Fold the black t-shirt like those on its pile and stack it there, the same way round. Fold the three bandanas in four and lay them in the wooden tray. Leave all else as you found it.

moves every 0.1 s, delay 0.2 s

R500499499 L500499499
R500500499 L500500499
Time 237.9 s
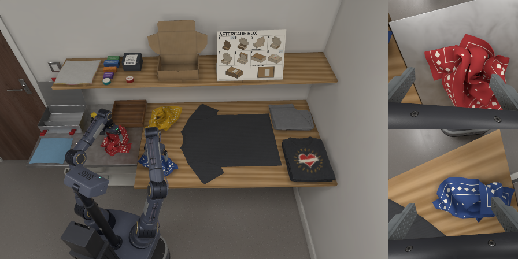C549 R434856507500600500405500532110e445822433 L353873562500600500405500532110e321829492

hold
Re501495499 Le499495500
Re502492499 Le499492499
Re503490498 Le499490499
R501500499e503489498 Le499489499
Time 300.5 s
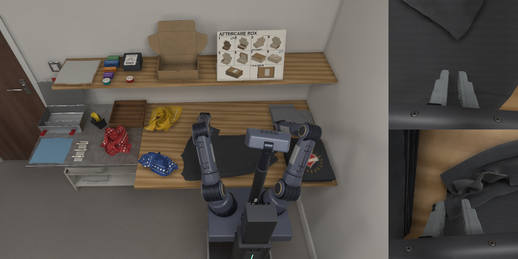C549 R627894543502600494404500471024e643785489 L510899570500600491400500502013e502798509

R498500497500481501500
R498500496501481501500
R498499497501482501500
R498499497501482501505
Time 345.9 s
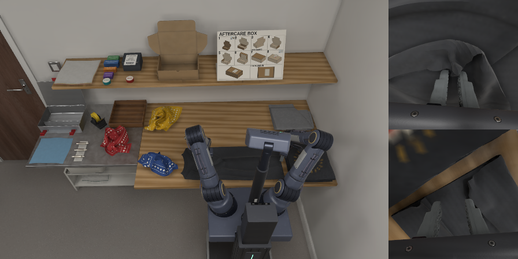C549 R636891525500600500455500411034e649778471 L508907533500600509400500502014e494782489

L505500472
L505499473
L506499474
L506498475
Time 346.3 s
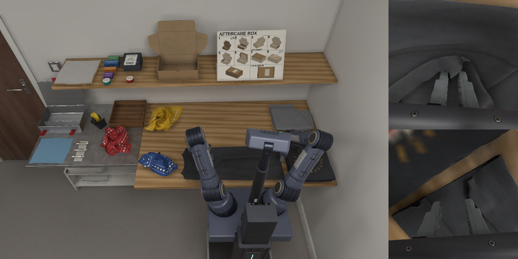C549 R636892526500600500455500411034e649778471 L507907522500600509400500502014e495779483

L505497475
L505490478
L506483482499500500500
L507479490497500500500
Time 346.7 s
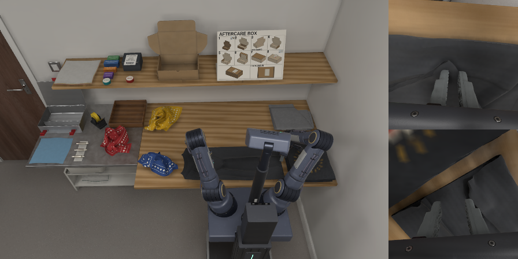C549 R636892526500600500455500411034e649778471 L507907511500600509400500502014e495776477

L507478498495500499500
L506478504495500499500
L505481506496500499500
L504485506497500499500
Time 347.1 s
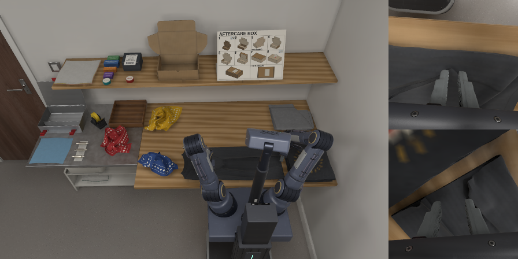C549 R636891525500600500455500411034e649778471 L509898506500600505400500502014e493773465

L503490504
L502494502499500500500
hold
hold
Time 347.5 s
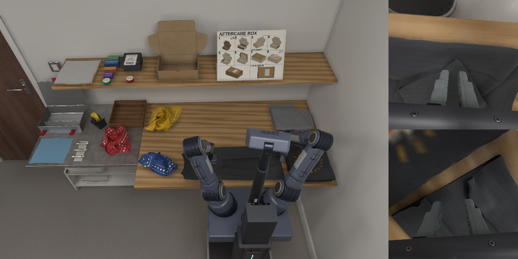C549 R636892526500600500455500411034e649778471 L511892508500600500400500502014e492773462

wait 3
L499500499
hold
hold
L500500500
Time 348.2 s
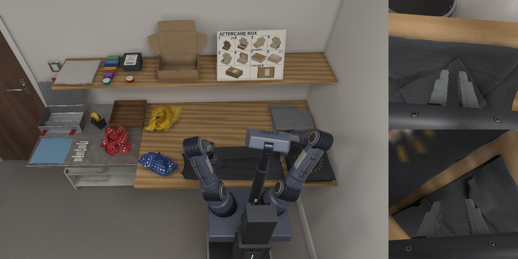C549 R636891526500600500455500411034e649778471 L512891508500600500400500502014e492773462

hold
L501500500
R500500498500502500500 L503500504
R501500497500503500500 L507499510501500500503
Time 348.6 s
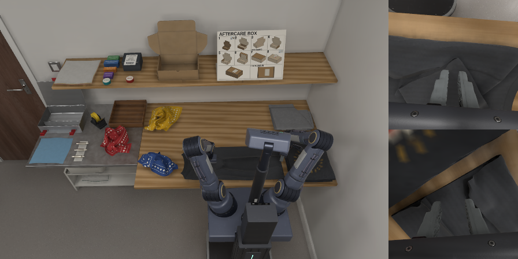C549 R636891526500600500455500411034e649778471 L511892509500600500400500502014e492773462

R501499495500505500500 L512499518
R501499493500508500500 L517499525501500500505
R501500492500510500500 L522500532501500500500
R502500491500511499500 L526500536502500500503
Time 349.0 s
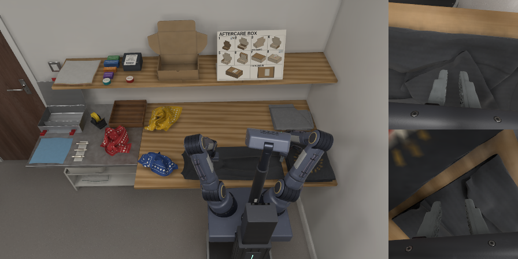C549 R636891524500600500450500413034e649778471 L516892514500600501400500502019e494773466

R502499490500512499500 L530500538
R502499490500511500500 L530499535502500500500e512509530
R502499491500511500500 L530499534
R502500491500511500500 L530499533502500500505
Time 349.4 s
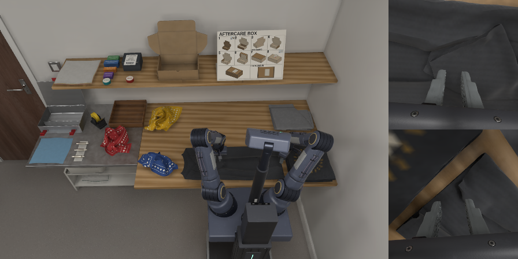C549 R636892521500600500436500423034e648776468 L531892527500600502400500502022e502775478

R501500491500512500500 L532499532502500500500
R501500491500512500500 L533499531502500500500
R501499492500512500500 L533500529502500500500
R501499492500512500500 L534500527502500500505
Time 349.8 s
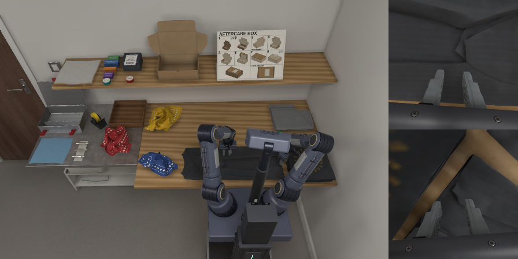C549 R636892517500600500424500435034e648776466 L547892538500600504400500502027e510779488

R501500492500511500500 L533499525502500500500
R501500492500511500500 L534499525502500500500
R501500493500512500500 L534499523502500500500
R501500493500512500500 L536500521502501500500
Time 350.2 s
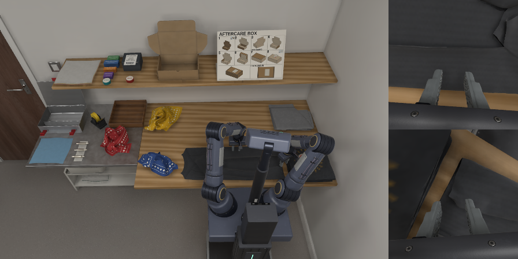C549 R636892514500600500414500449034e647775463 L563892547500600507400500502032e522784496

R501500493500511500500 L537500519502501501500
R501500493500510501500 L540500519502500501503
R501501493499510502500 L543500518502500502500
R501501493499510502500 L543501516502500502500
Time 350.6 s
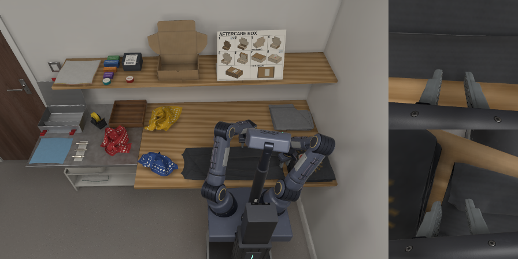C549 R636892511500600500407500464034e647774461 L581892552499600509400499503032e533789500

R500501493499510501500 L546502515502500502500
R500502494500510501500 L546502514
R500503494500510501500 L546503514502500501500
R500503494499510502500 L545503512502500502500
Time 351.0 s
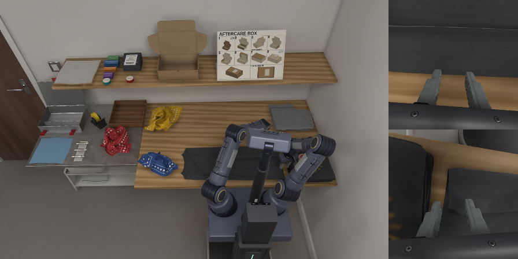C549 R636893509497600499402497479034e647774460 L602893555497599512400496503035e549797502

R500504495499510502500 L542504510502500502500
R500505495499510501500 L541505509502500501500
R500507495500509501500 L535508508502500501500
R500510496500507501500 L531511507
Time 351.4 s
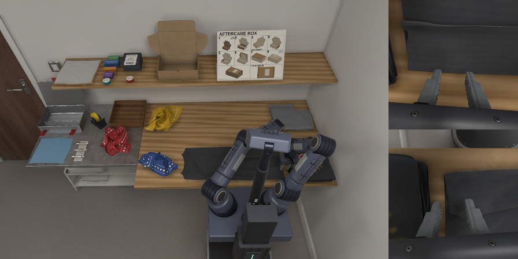C549 R636895507494600500400494494034e648774460 L621894557494599514400494502035e565810502

R500517497500504501500 L525518505
R499523498 L519524503
R499521498 L511522502
R499514498 L507515500
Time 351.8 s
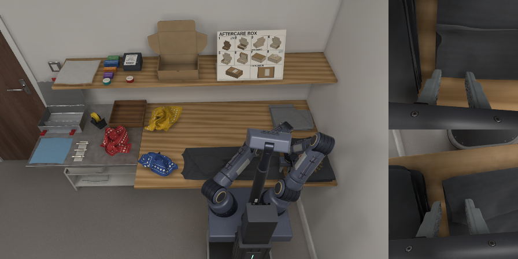C549 R636901506493600500400493502034e648775464 L634901557494599515400493502035e576826501

R499506498 L503507499
hold
hold
hold
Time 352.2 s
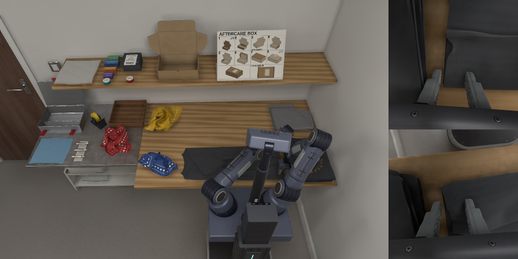C549 R636907505493600500400493502034e648778472 L637907557494599516400493502035e579835501

R500500499
hold
L499498499
R499499499
hold
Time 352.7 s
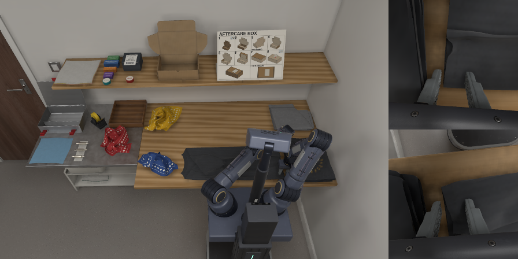C549 R636907505493600500400493502034e648778472 L637907557494599516400494502035e579835501

hold
R499502499 L498503499
R499508499 L498509499
R499509499 L498511499
R500506499 L499507499
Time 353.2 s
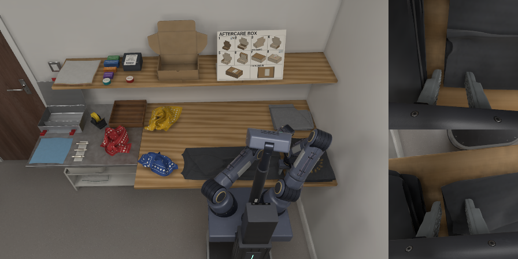C549 R636907505493600500400493502034e648778472 L637907557494599516400494502035e579835501

R500502499 L499503499500500500497
R499501499 L499503499500500500509
R499502499 L499503499
R499502499
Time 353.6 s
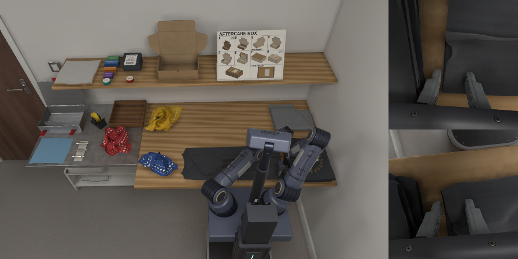C549 R636910505493600500400493502034e648779476 L637910557494599516400493502035e579837501

R499502499 L499503499
R499501499500500500497
R499501499500500499490
R499501499500500499490
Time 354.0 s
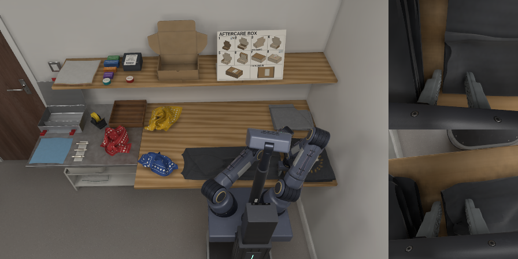C549 R635911505493600500400493502034e648780477 L637911557494599516400493502034e580837501

R500501499500500500505
hold
hold
hold
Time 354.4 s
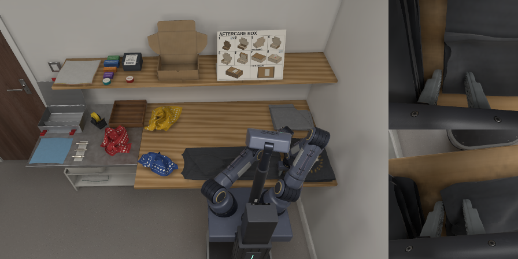C549 R636911505493600500400493502034e648780477 L637911557494599516400493502034e580837501

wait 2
R498501499500500499493 L499502499500500500492
R497501499 L497502499
R496501498500500500487 L496502499500500500490
R497501498 L496503499
R498501498500500499490 L496503498
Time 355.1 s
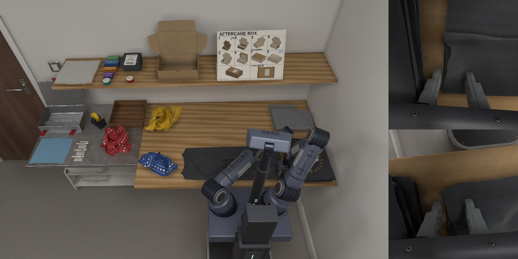C549 R635911506493600500400493502028e648780477 L637911557493599516400493502033e579837501

R497501498500500499490 L497503498500501500490
R497501498500500500496 L496502498500500500490
R497501498500500500500 L497503498500500499493
R496501498 L497503498500500499493
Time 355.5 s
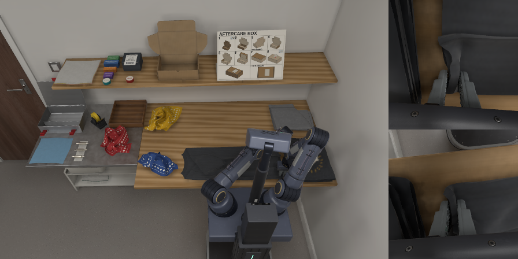C549 R634911506493600500400493502011e647780477 L635910557493599516400492502015e579835501

R496501498 L497503498
R497501499 L497502498
hold
hold
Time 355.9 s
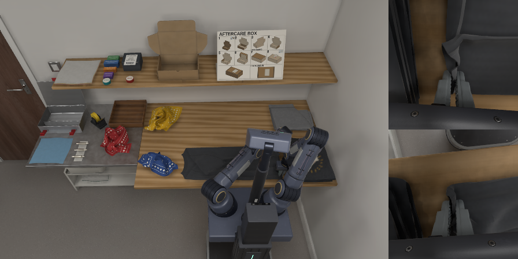C549 R633911506493600500400493502007e646779478 L634910557494599516400493503006e578833502

hold
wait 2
R497497498 L497499498
R495492498 L494494497
R491484498500500500495 L491486497
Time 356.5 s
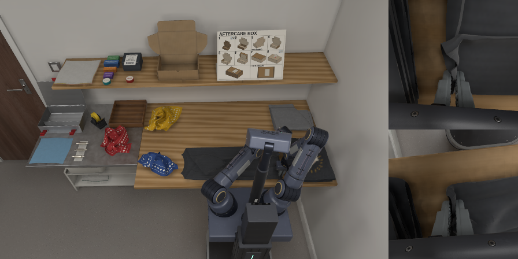C549 R633911506493600500400493502007e646779478 L634910557494599516400493503006e577832502

R488478497 L488477496
R484473496 L484472495
R480470495 L480470495
R476469495 L476469495
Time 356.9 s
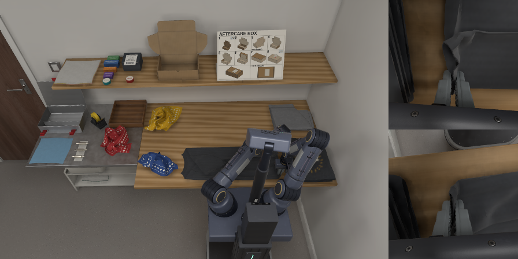C549 R629905506493600500400493502006e645777472 L631905557494599516400493502006e575825502

R474471495 L474470494
R474472494 L474471494
R475472494 L475471494
R475471494500500499500 L475471494501500500500
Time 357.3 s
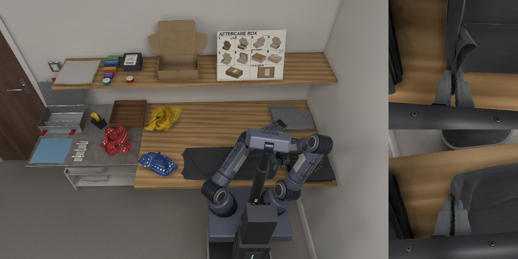C549 R620892506493600500400493502004e644773460 L621893557494599516400493502006e566811501

R475472495 L475472494501500499500
R475472494500500499500 L475471494
R475472494500500499500 L475471494500500499500
R474472495500500499500 L475472494500500499500
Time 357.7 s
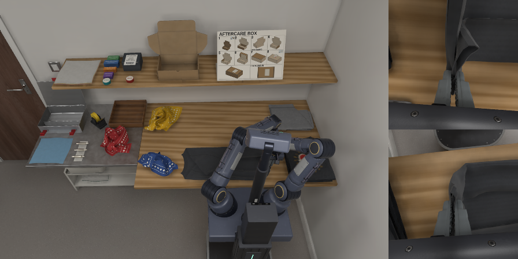C549 R609880506495600500400495502004e644772454 L610881557495598517400494502006e557799499

R474473494500500499500 L474473494500500499500
R473474494500500499500 L474473494500500499500
R474474494500500499500 L473473494500500499500
R474474494500500499500 L474473494500500499500
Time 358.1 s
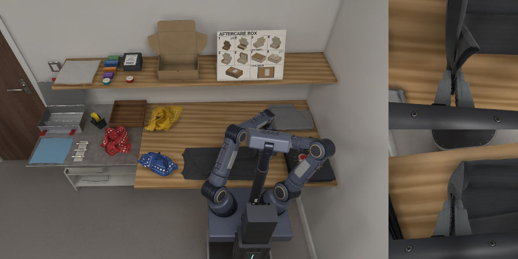C549 R598868507496600500400496502004e643771453 L600869558497599516400496503006e547790496

R473473494500500499500 L473473494500500499500
R472474494500500498500 L473473494500500499500
R473475494 L473474494500500499500
R475477494 L475477494
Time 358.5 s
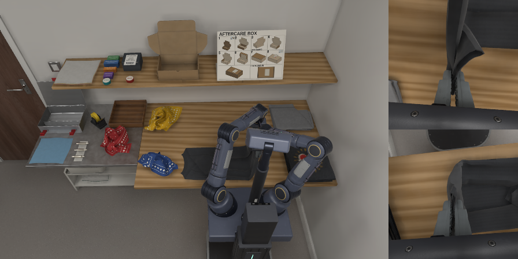C549 R587857507498600500400498502004e640771455 L588857558498599516400498503006e536784492

R480482495500500499500 L479481495500500499500
R485487496 L485486496
R490491497 L490490497
R495495498 L495495498
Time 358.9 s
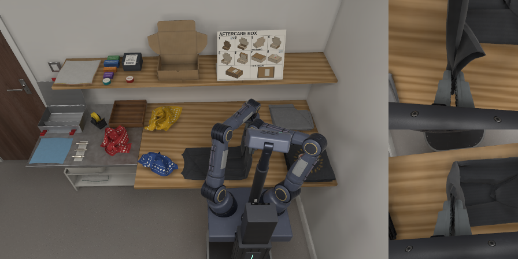C549 R576847507500600499400500502004e636771459 L578848558500599516400500503006e528780489

L499498499
hold
hold
hold
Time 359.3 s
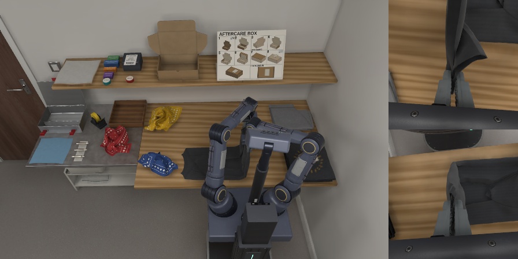C549 R574845507500600499400500502004e634770461 L575845558500599516400500503006e526779488

hold
L501500499
hold
hold
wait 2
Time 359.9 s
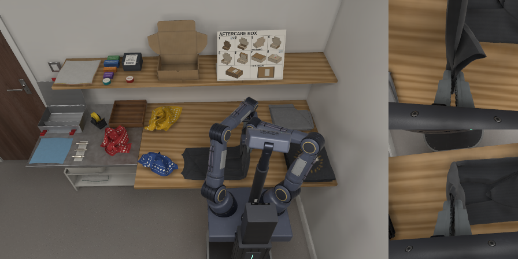C549 R574845507500600499400500502004e634770461 L575846558500599516400500503006e526779488

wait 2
B500501500
B500508500
B500521500
B500536500
B500549500
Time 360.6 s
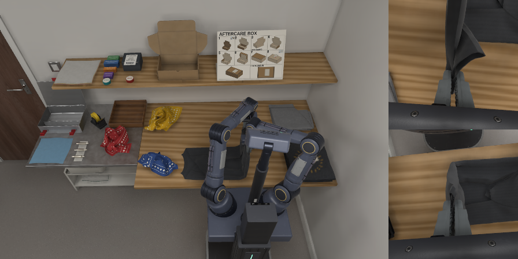C549 R572845507500600499400500502004e633770461 L574846558500599516400499503006e525779488

B500557500
B500560499
B500557500
B500552500
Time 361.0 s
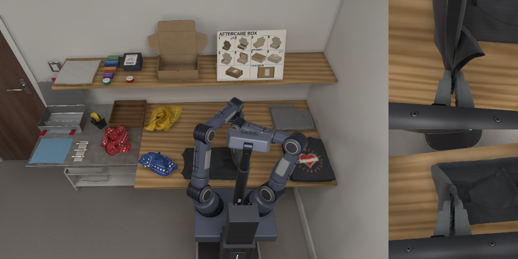C549 R550845507500600499400500502004e614770461 L551846558500599516400500503006e506779488

B500541500
B500529500
B500514500
hold
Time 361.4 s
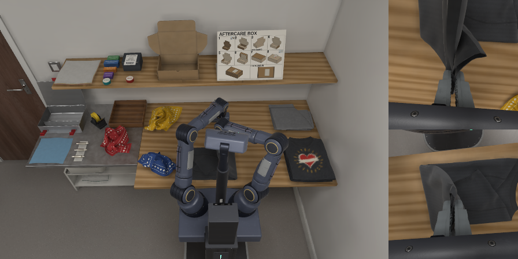C549 R530845508500600499400500502004e592770461 L531846559501599516400500503006e484779488

hold
hold
hold
hold
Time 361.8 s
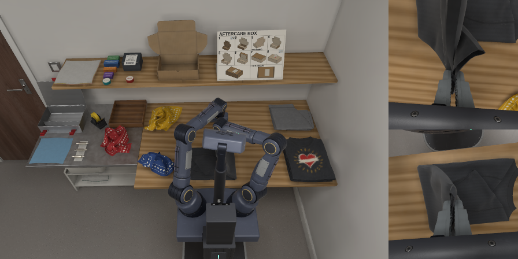C549 R529845508500600499400500503004e589770461 L530846559500599516400500503006e481779489

hold
hold
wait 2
R496500498500500499500 L495499498500500499500
R491501497501500497500 L490500496501500497500
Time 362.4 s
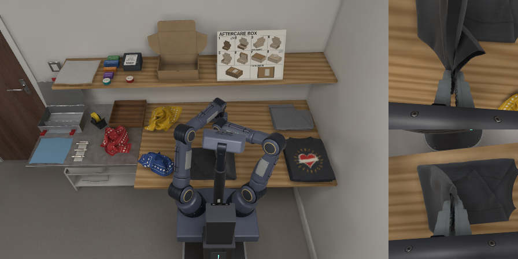C549 R528845508500600499400500502004e589770461 L530846559500599516400500503006e481779488

R483503495502500494500 L484501495501500495500
R478505494502500493500 L478503493501499493500
R473508493502500493500 L473506493501500492500
R471511493501500494500 L471510493500500493500
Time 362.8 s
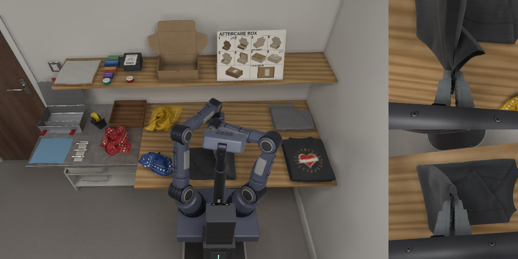C549 R523846508506600500400506502004e585770464 L525846559505599515400505503006e477778487

R471516493501500494500 L471515493499500494500
R473520494501500495500 L473519494498500495500
R474523494502500496500 L473523494498501495500
R475524494502500496500 L474525494498501495500
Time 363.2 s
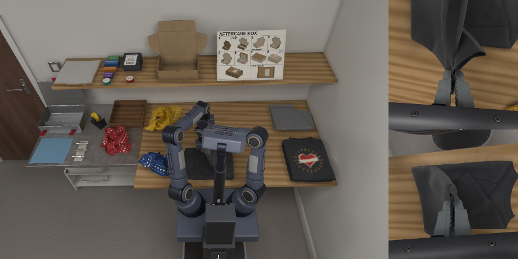C549 R511852508516599499401516502004e571772473 L512852559515598513401515502006e466777485

R476525494501500496500 L476525494499500495500
R477525495501500495500 L477525494499500495500
R479525495501500495500 L478525495499501495500
R479527495501500495500 L479526495499501494500
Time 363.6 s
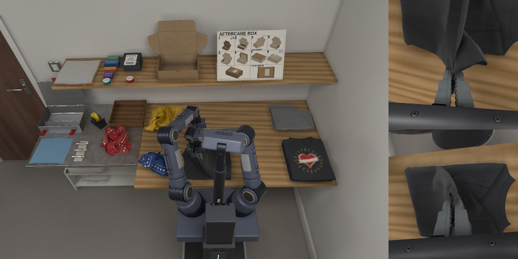C549 R500863508522598499403522503004e556777480 L501863559522597509402522502005e459778486

R480528495501500496500 L480527495500500494500
R481528495501500496500 L481528495500500495500
R482528496501500495500 L482529495499501495500
R484529496501499495500 L484528496499501495500
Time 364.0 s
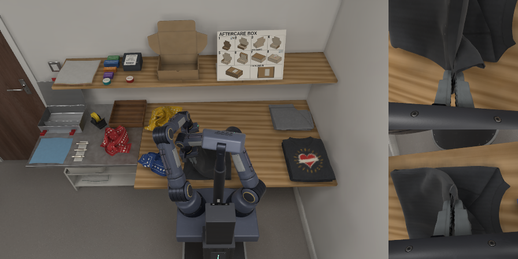C549 R490874508529596499404529503004e542784484 L492874559530595506405530502005e453781489

R486530497501499495500 L485529497499500495500
R487530496502500495500 L487529496499500494500
R487532496502500494500 L487531496499501494500
R489531497501500494500 L488531497499501494500
